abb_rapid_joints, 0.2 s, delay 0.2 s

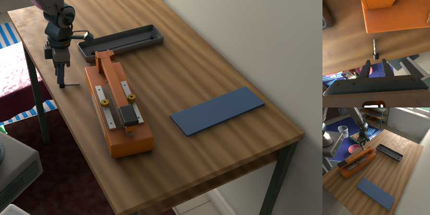R joints -10 25 -8 124 14 37 33, 440 45 51, -9 8 -99, -65 -76 0, 34. Torso joints 449. Base. Camera -327 -757 909, 64 36 -68, 52 -86 4
MoveAbsJ [-10.4,25.3,-7.7,123.8,13.7,37.2,32.7], vmax, fine, tool0;
g_MoveTo 33.5;
Set_torso [449.1];
Set_base [0.0,0.0,0.0];

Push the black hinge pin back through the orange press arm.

MoveAbsJ [-10.7,25.1,-7.7,124.0,13.4,37.0,32.7], vmax, fine, tool0;
Set_base [0.1,0.0,0.0];
